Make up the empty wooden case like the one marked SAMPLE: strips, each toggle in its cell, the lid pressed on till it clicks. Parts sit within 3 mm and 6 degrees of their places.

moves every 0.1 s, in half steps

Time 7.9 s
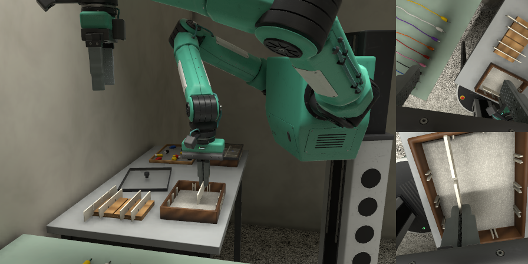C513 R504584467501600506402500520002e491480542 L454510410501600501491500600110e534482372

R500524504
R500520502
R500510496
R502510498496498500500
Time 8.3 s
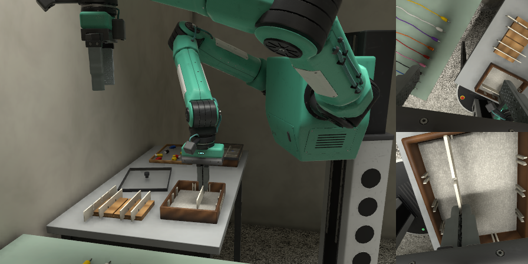C513 R504588467501600506402500520002e490482541 L454510410501600501491500600110e534482372

R502516502492498501500
R502526504492500501500
R502534504494500502500
R502530502
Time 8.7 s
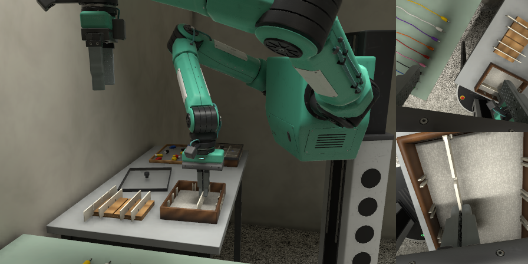C513 R504593467501600501402501520002e489484541 L454510410501600501491500600110e534482372

R502520502
hold
R502502502
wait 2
R502502502500500500512
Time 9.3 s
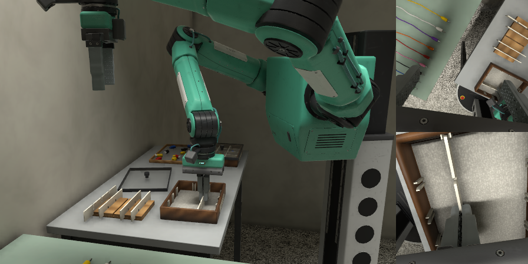C513 R504596467500600500402500520002e489485541 L454510410501600501491500600110e534482372

hold
hold
hold
R502494502
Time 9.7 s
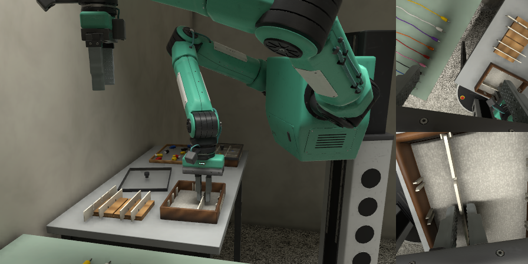C513 R504596467501600500402501520014e489486541 L454510410501600501491500600110e534482372

R502484502
R502474500
R502468500
R490466501
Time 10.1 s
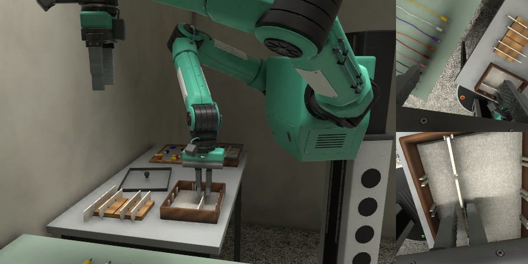C513 R504590467501600500402500520014e489483542 L454510410501600501491500600110e534482372

R470470502
R442476502500502500506
R414482502
R392488500e484524521
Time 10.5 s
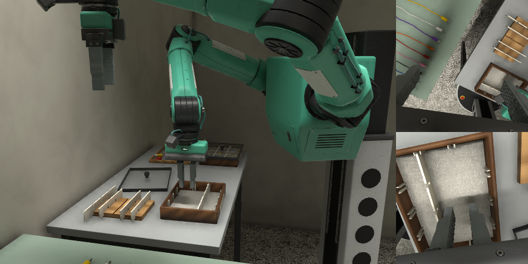C513 R489585467501600500402501520020e488484547 L454510410501600501491500600110e534482372

R378492499e483532515
R374496499e483540507
R372498500500502500500e484546501
R372502500e486552493
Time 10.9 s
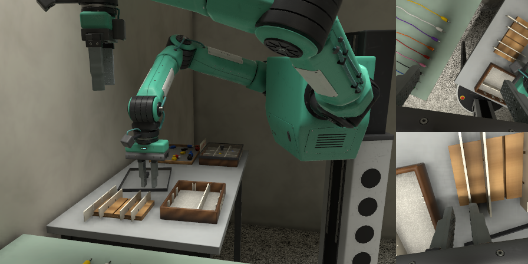C513 R462585466502600500402502521020e484492549 L454510410501600500491500600110e534482372

R370504500500502502500e489556481
R380508499e494556469
R394512498e499556462
R418516500
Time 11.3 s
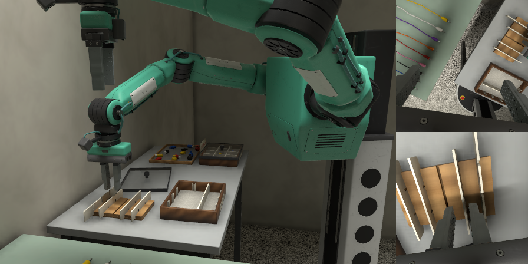C513 R437587466502600500402502522020e482504543 L454510410501600500491500600110e534482372

R444518500
R470514500
R490508499
hold
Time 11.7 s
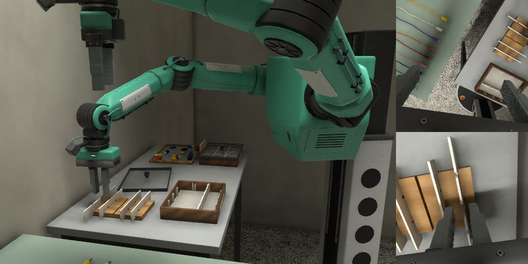C513 R431589466501600500402501522020e483510539 L454510410501600500491500600110e534482372

hold
hold
R502512502
R502524500
R504528500
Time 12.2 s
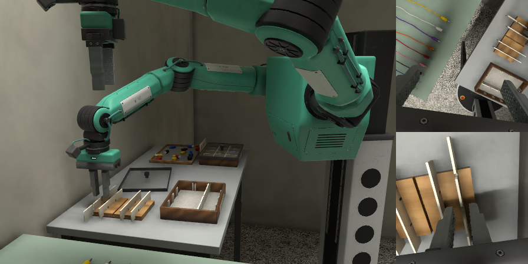C513 R431592466501600500402501522020e483511539 L454510410501600501491500600110e534482372

R504524500
R504516502
R502508502
hold
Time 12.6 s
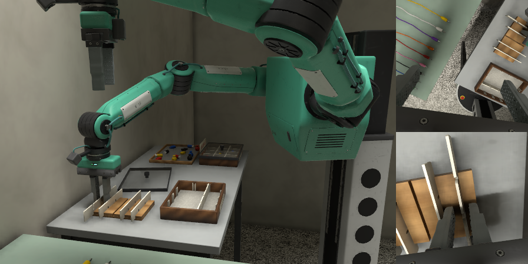C513 R432596466501600500402501522020e483514538 L454510410501600501491500600110e534482372

R502500500498500500480
hold
hold
hold
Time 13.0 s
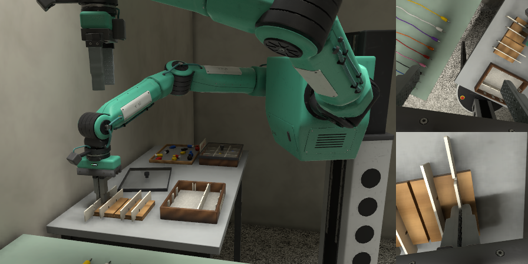C513 R432596465501600499402501522002e483514539 L454510410501600501491500600110e534482372

R502496502
R502484502
R502468502
R502454502
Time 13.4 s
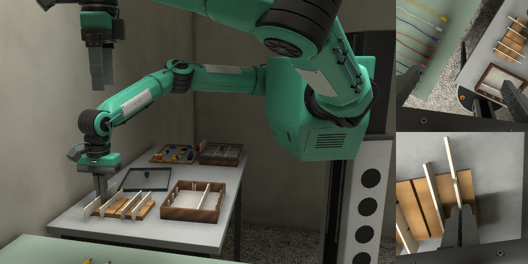C513 R432593465501600499402501522002e483512539 L454510410501600501491500600110e534482372

R504448502
R522454504
R546464503
R578474506e501444534
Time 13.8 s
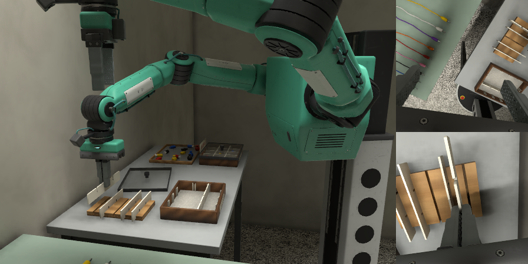C513 R436583466501600499402501522002e483504543 L454510410501600501491500600110e534482372

R606480508
R624486509502498498500
R634492510504498498500
R638500510
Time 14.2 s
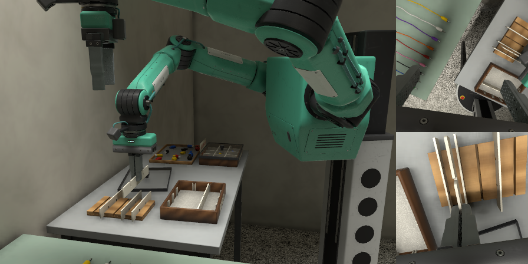C513 R460580467500600501402500521002e484491550 L454510410501600501491500600110e534482372

R636504510504498498500e516454501
R624508509e517462489
R608514508504500496500e515474483
R578520508504500496500e509490483
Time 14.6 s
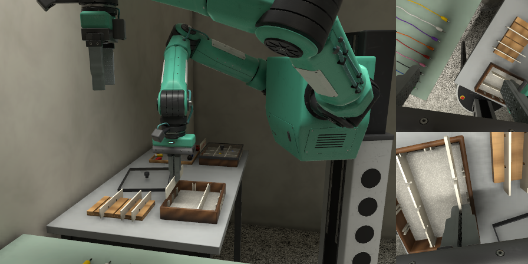C513 R486582469501600503402500520002e488482549 L454510410501600501491500600110e534482372

R550520506504500498500e503500484
R526514504
hold
hold
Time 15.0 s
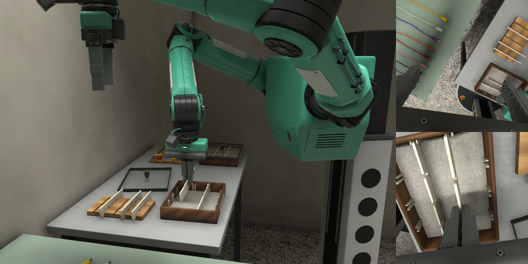C513 R493585470502600505402501520002e488482547 L454510410501600501491500600110e534482372

hold
R500512500
R500522498
R500518496
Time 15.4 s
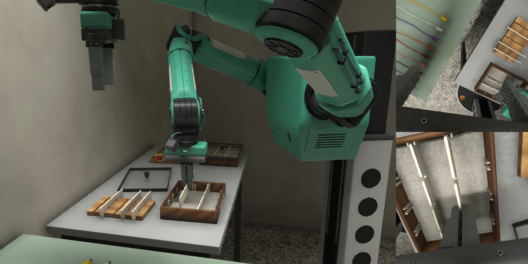C513 R492587470502600505402501520002e488484546 L454510410501600501491500600110e534482372

R500508494
R502510498496498502500
R502518502492498501500
R502526504492500501500
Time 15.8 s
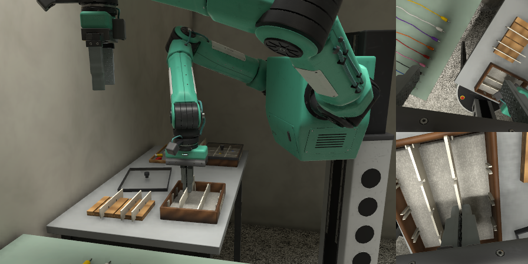C513 R492590469501600502402501519002e487485546 L454510410501600501491500600110e534482372

R502532504494500502500
R502528502
R502520502
R502510502
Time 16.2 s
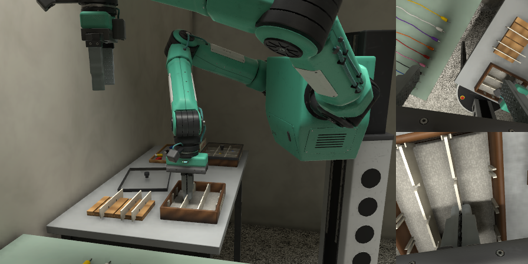C513 R492596469501600500402501519002e486488546 L454510410501600501491500600110e534482372

R502504502
hold
hold
R502500502
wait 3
R502500502500500500512
hold
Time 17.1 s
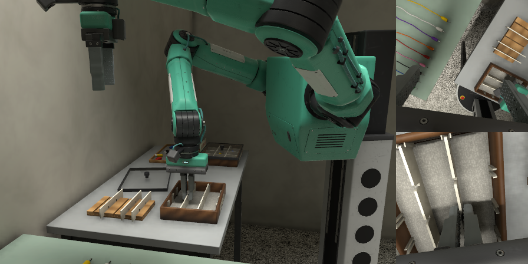C513 R492596469501600500402501519014e486488546 L454510410501600501491500600110e534482372

hold
hold
R502496500
R502488500
R502478500
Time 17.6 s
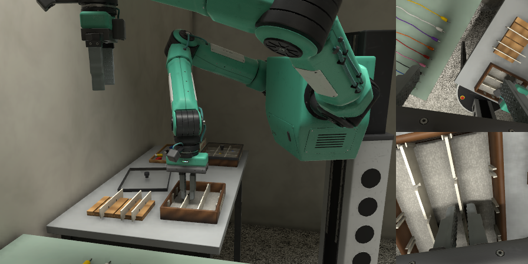C513 R493595469501600500402501519014e486487546 L454510410501600501491500600110e534482372

R502470502
R496466500
R484466497
R467470489500502500506
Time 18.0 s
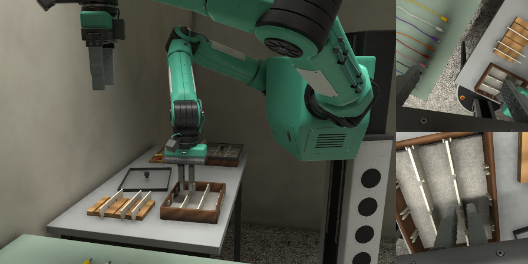C513 R491588469501600500402501519014e487484548 L454510410501600501491500600110e534482372

R443476484
R425486478
R412494473500502500500
R410502471
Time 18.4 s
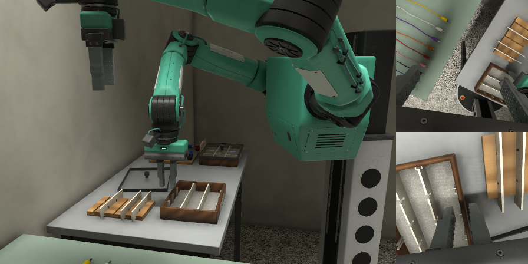C513 R476584464501600500402501521020e485489547 L454510410501600500491500600110e534482372

R420510474
R437516481498502502500
R459520489
R478518494
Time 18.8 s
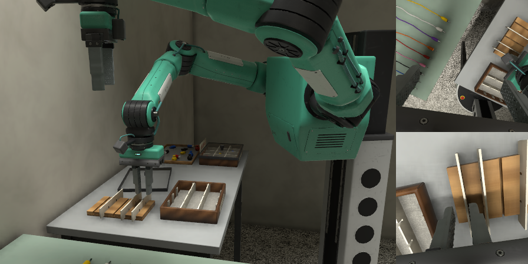C513 R462587459501600500402501522020e484497543 L454510410501600500491500600110e534482372

R492512497
hold
hold
hold
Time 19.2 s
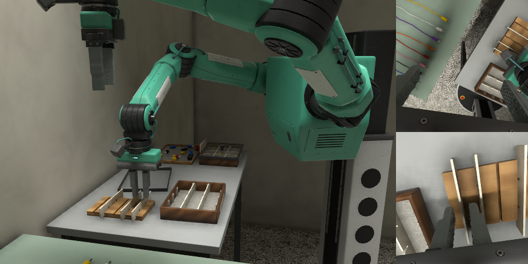C513 R461589459501600499402501522020e484499542 L454510410501600501491500600110e534482372

R506512504e501500492
R508524505502500502500e501506492
R506530502e499516492
R504526500e498516494
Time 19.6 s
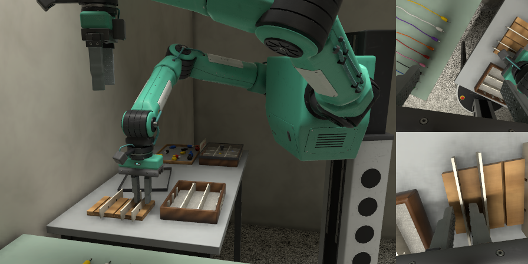C513 R461594459500600500402500522020e484500541 L454510410501600501491500600110e534482372

R502518502e500508496
R500508502
hold
R502500500500500500480
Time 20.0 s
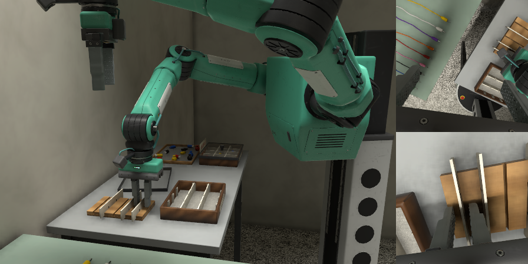C513 R461596459500600500402500522020e484501540 L454510410501600501491500600110e534482372

hold
R502500502
hold
R502496502
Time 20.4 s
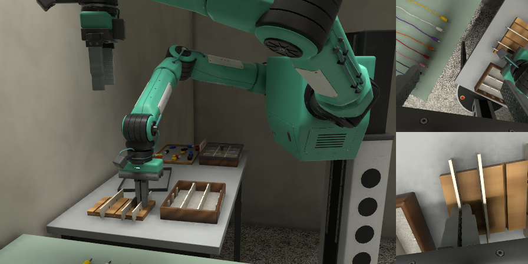C513 R461596459500600500402500522002e484501540 L454510410501600501491500600110e534482372

R502484502
R502468502
R502454502
R504448502500496500500
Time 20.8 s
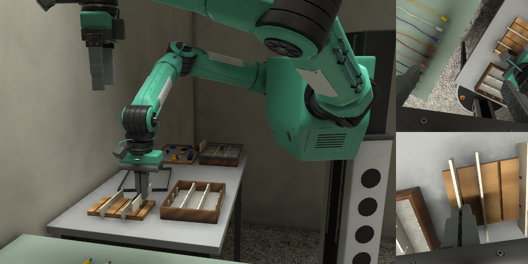C513 R462589459500600500402500522002e484498541 L454510410501600501491500600110e534482372

R517454509500482500500
R535466519500462500500
R556478530500438498500
R569486537500420498500
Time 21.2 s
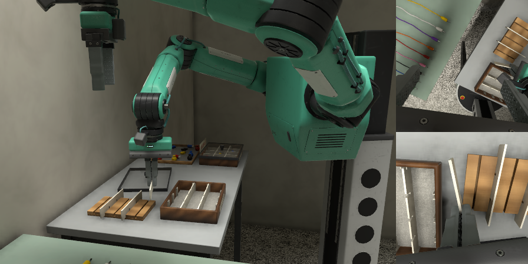C513 R470582463500600500401500488002e484492547 L454510410501600501491499600110e534482372

R577492542500412498500
R579496542500410498500e497486542
R579500542500410500500e497490536
R579504540502408500500e495498534
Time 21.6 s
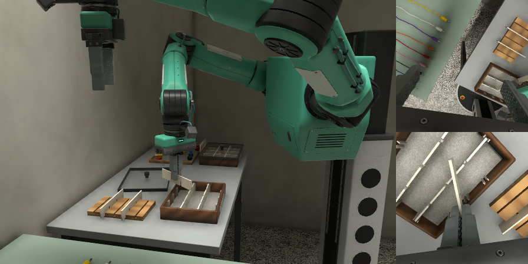C513 R486581472499600499430499429002e484489557 L454510410501600501491499600110e534482372

R577510540502412498500e494508530
R569514537502420498500e494510524
R554520528500438498500e495512516
R537522519500460498500
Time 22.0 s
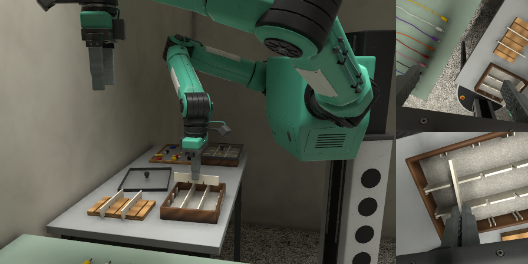C513 R499585479500600500475500403002e483491562 L454510410501600500491500600110e534482372

R519514511500480498500
hold
hold
hold
R500508500
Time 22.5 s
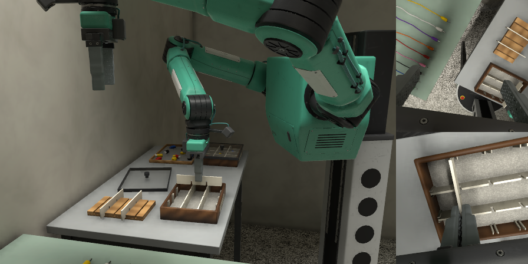C513 R500586480501600500480500402002e482492562 L454510410501600500491500600110e534482372

R500514500
R500520500
R500522500
R502530502
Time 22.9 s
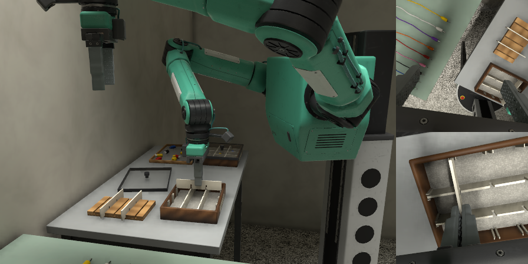C513 R500589479501600500480500402002e481494561 L454510410501600500491500600110e534482372

R502534502
R502530502500500502500
R502518500
R502508500
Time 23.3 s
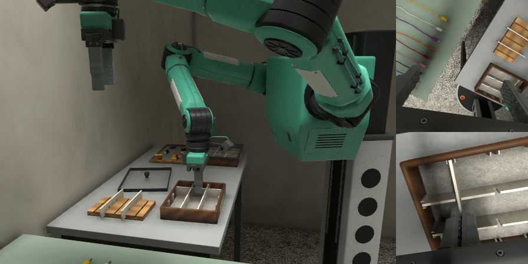C513 R500595479500600500480500402002e481498559 L454510410501600500491500600110e534482372

R502504502
hold
hold
R502502502500500500512
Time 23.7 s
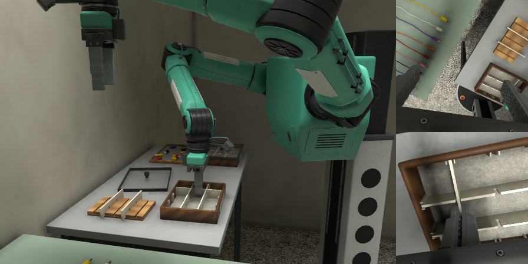C513 R500596479500600500480500402003e481498559 L454510410501600501491500600110e534482372

hold
hold
hold
R502494502
R502484502
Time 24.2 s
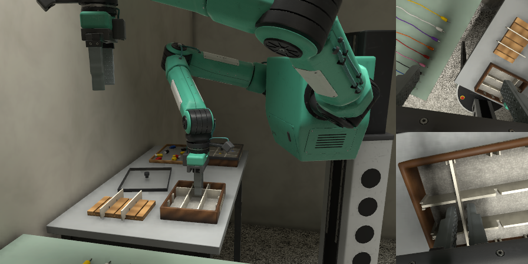C513 R500596479500600500480500402014e481498560 L454510410501600501491500600110e534482372

R502474500
R500466500
R490464497500510500500
R475468492500526500500
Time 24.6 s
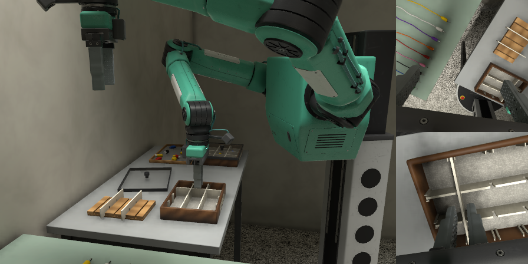C513 R500589479500600500478500402014e481494561 L454510410501600501491500600110e534482372

R451474482500550500506e504486494
R428482473500572500500e505488482
R414488466500586500500
R410494463500592500500
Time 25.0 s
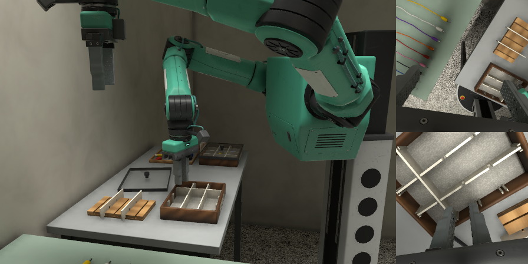C513 R485585473501600500435501424020e482492558 L454510410501600500491500600110e534482372

R409498463498594502500
R408502465498592502500
R410506465500590502500
R414510468500586502500e504522446
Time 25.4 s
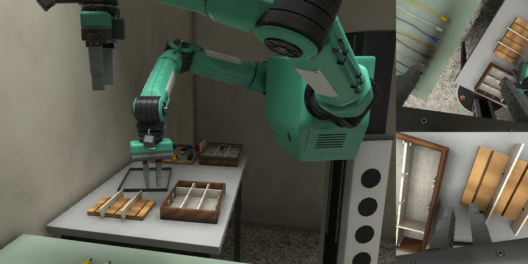C513 R466585465501600500402501482020e483496550 L454510410501600500491500600110e534482372

R430516473500572502500e506522452
R451520482500550502500
R475518490500528502500
R490510497
